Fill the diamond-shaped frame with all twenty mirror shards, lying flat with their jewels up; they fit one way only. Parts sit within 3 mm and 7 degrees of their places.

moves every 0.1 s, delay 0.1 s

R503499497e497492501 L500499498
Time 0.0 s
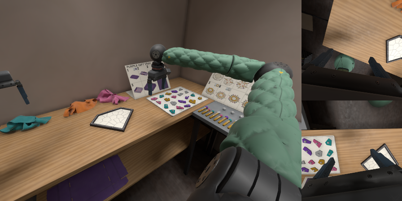C529 R513582431500600500431500427110e628540379 L369565358500600500568500573110e334524237

R503498497e498489500 B502498500
L500498498 B508492500
B516484500
B522477500
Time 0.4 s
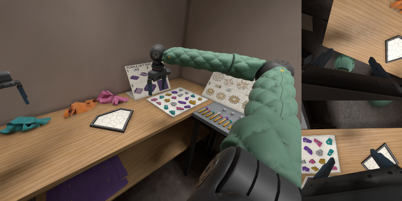C528 R513581432500600500431500427110e628539379 L369564359500600500568500573110e334525237

R502502502 B527472500
R501499499 B531469500
B532468500
B530469500
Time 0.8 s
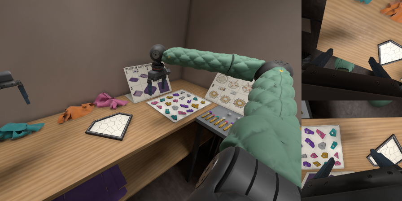C529 R513583432500600499431500427110e628539377 L369565358500600500568500573110e334524235

B527473500
B520480500
R504496495 B513487500
hold
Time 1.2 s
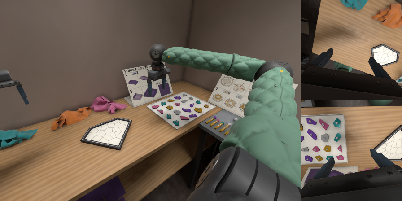C529 R513582431500600499431500427110e628539377 L369565357500600500568500573110e334524234

R504497495
Re497497502
hold
hold
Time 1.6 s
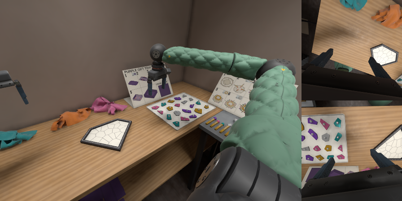C528 R513581431500600500431500427110e628537379 L369564358500600500568500573110e334524237

hold
hold
hold
R510498501500505500460e500486497 L500498497
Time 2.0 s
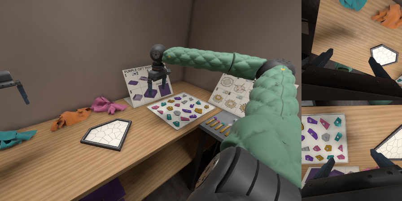C529 R514582431500600499431500427110e628537378 L369565358500600500568500573110e334524237

R520500507500511500460e506478490
R532502512500518500460e509471484
R540505515500522500460
R547508518501526500460
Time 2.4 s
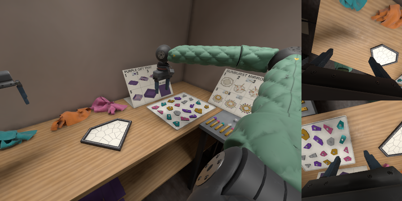C529 R523584436500600499419500442061e632526372 L369565358500600500568500573110e334524237

R550511520501528500467
R551515520500529500500
R549518520500529500500
R547521519500528499500 L500499499
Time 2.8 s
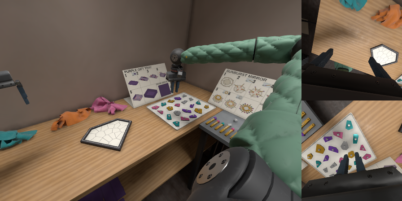C529 R544590444499600499402499479020e637512361 L369565358500600500568500573110e334524237

R547524519500529499500
R544530518501529500500
R540534516501529500500
R531536511500528499500
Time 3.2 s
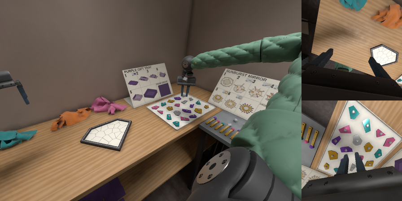C529 R563602452499600499402499522020e638508357 L369565358500600500568500573110e334524237

R522534508500526499500
R512529504501521500500
R505522501501515500500
R502514498501508500500
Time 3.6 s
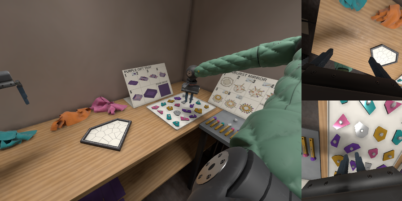C529 R571616456499600499416500554020e637509359 L369565358500600500568500573110e334524237

R500507498500503500500
R500503499
R500501499
R500500499
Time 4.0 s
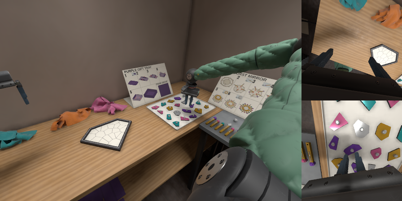C529 R572620456500600499419500558020e637511360 L369565358500600500568500573110e334524237

hold
hold
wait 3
R500496498
R500496497
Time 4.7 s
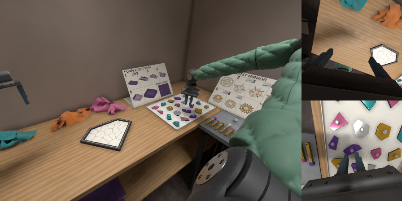C529 R572621456500600499419500558020e637511360 L369565358500600500568500573110e334524237

hold
hold
hold
R500504499
R500511499
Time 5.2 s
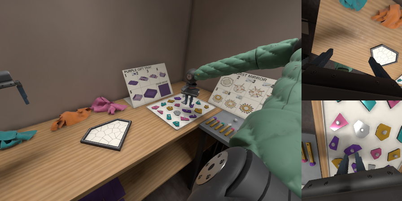C529 R572620455500600499419500558020e637510360 L369565358500600500568500573110e334524237

R500517499
R500519499
R500517498
R500512498
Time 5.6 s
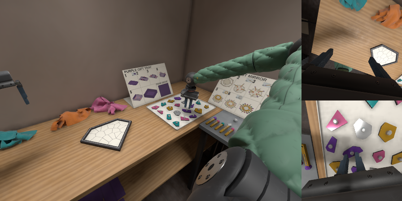C529 R571627455500600499419500558020e636513362 L369565358500600500568500573110e334524237

R500508498
R500505499
hold
hold
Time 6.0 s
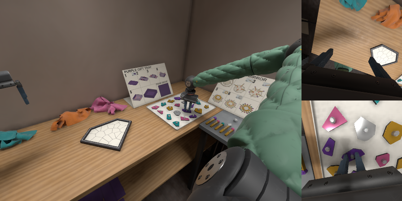C529 R571632455500600499419500558020e636515364 L369565358500600500568500573110e334524237

R500498499501501500480
hold
hold
hold
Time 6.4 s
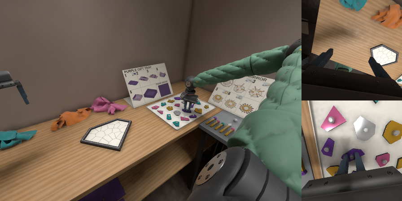C529 R571632455500600500419500559012e636515364 L369565358500600500568500573110e334524237

hold
hold
R500494498
R499488498
R494482497
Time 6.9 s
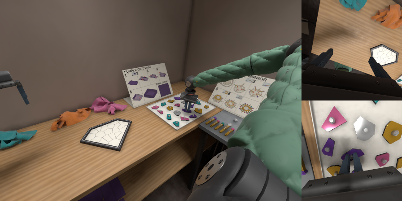C529 R571631455500600500419500559012e636515363 L369565358500600500568500573110e334524237

R486479495
R475479491500499499500
R464482487
R454486484
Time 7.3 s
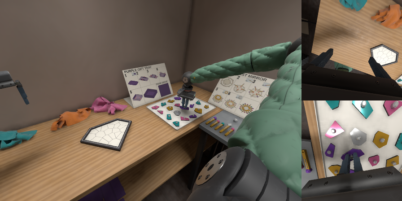C529 R563624453500600500419500558012e635513363 L369565358500600500568500573110e334524237

R447488482
R442490480
R441491479500499501500
R440493479
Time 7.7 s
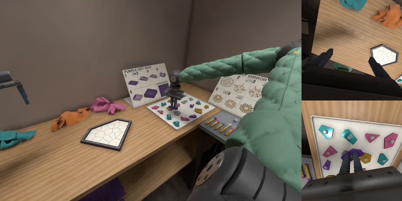C529 R540619446501600500419501558012e633519369 L369565358500600500568500573110e334524237

R442494480
R451496483
R460496486
R466497487
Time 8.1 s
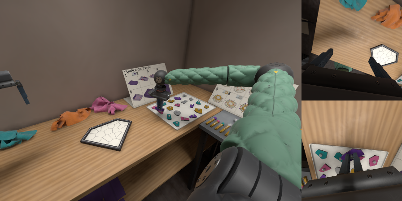C529 R517618439500600500418500558012e629541379 L369565358500600500568500573110e334524237

R466497487
R464498486
R460499485500499500500
R454499484
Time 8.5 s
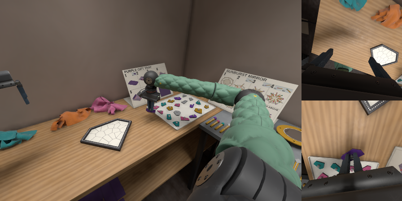C529 R502617434500600500418500558012e620573385 L369565358500600500568500573110e334524237

R445500481e436567519
R442500480e433558517
R444501481e440535516
R450502482e452509517
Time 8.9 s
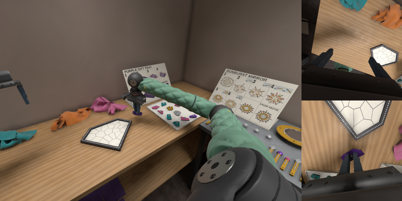C529 R479618427500600499418500557012e598599392 L369565358500600500568500573110e335524237

R458503485500499500500e464495516
R468505488e473491513
R479506492e484492508
R489507495e490494505
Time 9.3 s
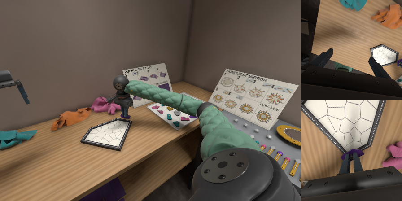C529 R463620422501600499417501556012e583598399 L370565358500600500568500573110e335524237

R496506497
R500505498
R500502499
hold
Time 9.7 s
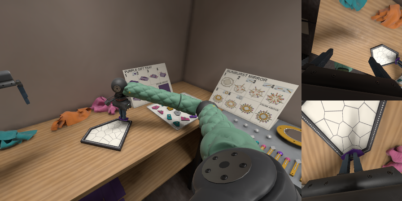C529 R461623421500600499417501556012e582596400 L370565358500600500568500573110e335524237

hold
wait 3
R501499499
hold
R501498499
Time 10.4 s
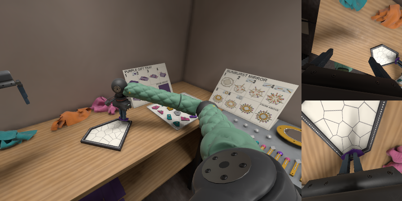C529 R461624421500600499417501556012e582596400 L370565358500600500568500573110e335524237

hold
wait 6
R499507497
R498515496
R499515497
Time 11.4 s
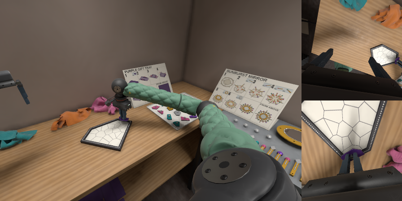C529 R461625421500600499417500556012e582597400 L370565358500600500568500573110e335524237

R500510498
R501505499
R501503499
hold
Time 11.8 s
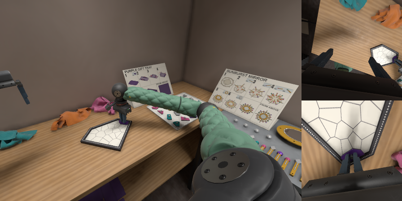C529 R461631420500600499417501556012e583598399 L370565358500600500568500573110e335524237

hold
hold
R500499499501500500510
R501499499501500500509
R501499499500500500500
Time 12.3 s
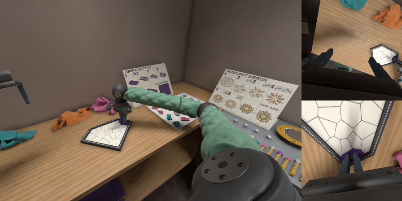C529 R461631421500600500417500556019e583598399 L370565358500600500568500573110e335524237

R500498499
R500495499
R500489499
R504484501500502500500
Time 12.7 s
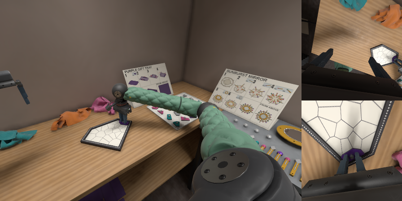C529 R461630421500600500417500556021e583598399 L370565358500600500568500573110e335524237

R512482504500507500500
R523482508500512500500
R535484514500517500500
R545488518500520500500
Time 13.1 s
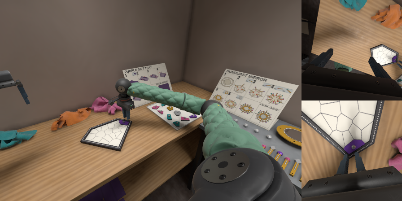C529 R468624424500600500425500566021e588594399 L370565358500600500568500573110e335524237

R552491521500522500500
R558491524500523500500
R559493524500523500500
R560494525500523500500
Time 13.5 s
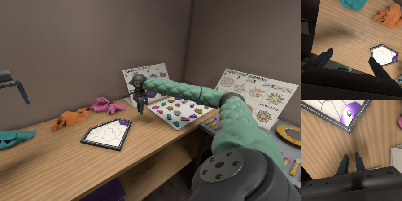C529 R490621433500600499450500587021e607581393 L370565358500600500568500573110e334524237

R562494526500523499500
R561495525500523499500
R562496526500523500500
R562497526501523500500
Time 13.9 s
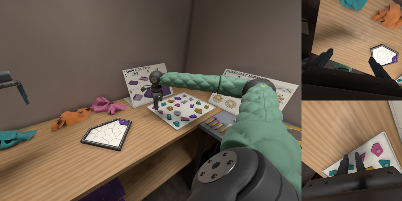C529 R516619444500600499483501598021e625559383 L369565358500600500568500573110e334524237

R562498525501523500500
R562498526500524500500
R561499525500523500500
R561501525500523500500e507482489
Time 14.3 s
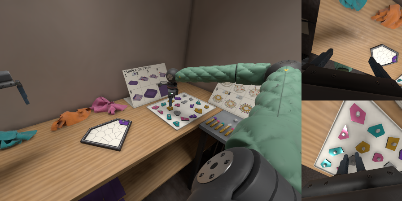C529 R542619455500600499517501599021e634537373 L369565358500600500568500573110e334524237

R562501526500523500500e506488491
R559502524501522499500e504494494
R556503523501522499500
R550504520500522500500
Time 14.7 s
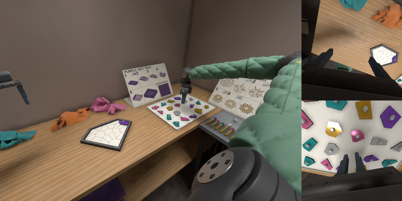C529 R568621466500600500549500587021e637528367 L369565358500600500568500573110e334524237

R543506517500522500500
R533508513501519499500
R521509508501514499500
R510509503500509499500
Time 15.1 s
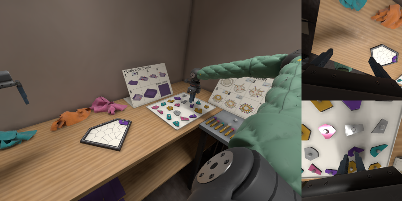C529 R585625473500600500572501569021e638526365 L369565358500600500568500573110e334524237

R504506500
R501502499
R500500498501500500500
hold
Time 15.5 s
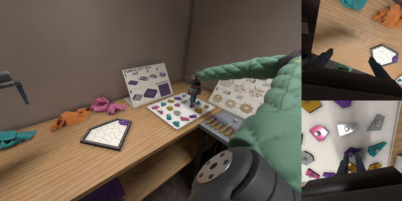C529 R587628474500600499576500565021e637527366 L369565358500600500568500573110e334524236

hold
hold
hold
R499504499
R499510499
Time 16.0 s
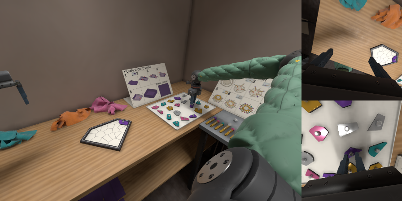C529 R586628474500600500576500565021e638526366 L369565358500600500568500573110e334524237

R499510499
R500507499
hold
hold
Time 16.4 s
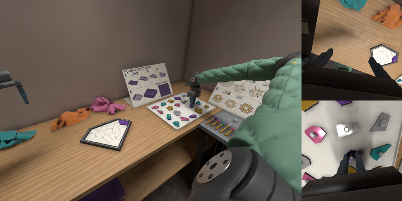C529 R586633474500600500576500565021e637528367 L369565358500600500568500573110e334524237

R500497498500500500480
R500498498
hold
hold
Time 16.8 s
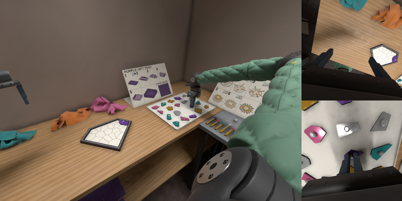C529 R586632474500600500576500565012e637528367 L369565358500600500568500573110e334524237

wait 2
R500494499
R499488498500499500500
R493483496500494500500
R484481493500488500500
R472483488500481500500
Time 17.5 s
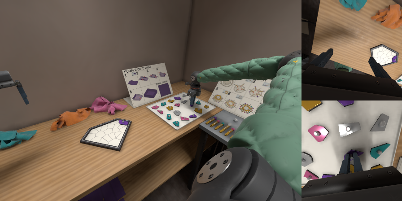C529 R585629473500600499574500568012e637527366 L369565358500600500568500573110e334524236

R461485484500476500500
R451488481500472501500
R446489478500470501500
R442491477500469500500
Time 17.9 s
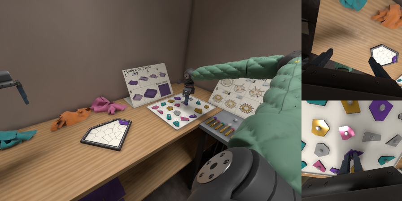C529 R570623468500600500548500588012e637528367 L369565358500600500568500573110e334524237

R441492477500470500500e490536519
R437494475500470501500
R439493476500471501500
R440495475500470500500
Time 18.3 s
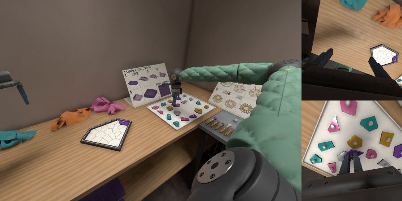C529 R544621458500600500504500600012e634538373 L369565358500600500568500573110e334525237

R439496475500470500500
R440497476500471500500
R440497476500471500500
R439498476500470500500
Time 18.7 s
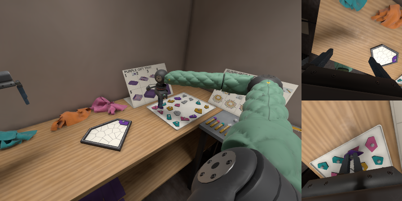C529 R518620449500600500461500592012e626557382 L369565358500600500568500573110e334524237

R439498476500470500500
R438498475500470500500
R438499475500469500500
R438500475500470501500
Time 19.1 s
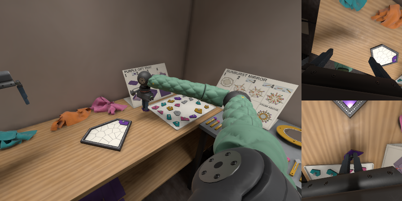C529 R492620439500600500425501566012e608580392 L369565358500600500568500573110e334524237

R439500475500470501500
R441501476500470500500e441525516
R445502478500470500500e447509516
R454502482500472501500e456504512
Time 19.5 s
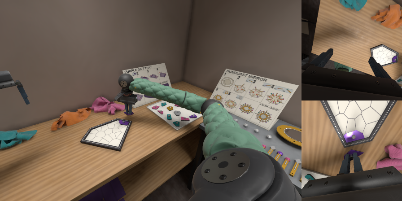C529 R466621430500600499404501526012e585594400 L370565358500600500568500573110e335524237

R462503484500473501500
R474505488500479501500
R483506492501485501500
R491506495501492500500
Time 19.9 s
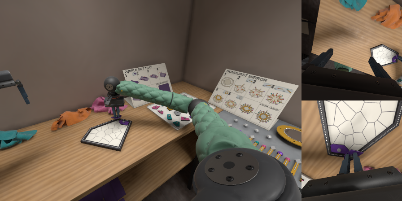C529 R449623424500600499401500488012e571595404 L370565358500600500568500573110e335524237

R497505497500497500500
R500503499
R501501499
R501499499
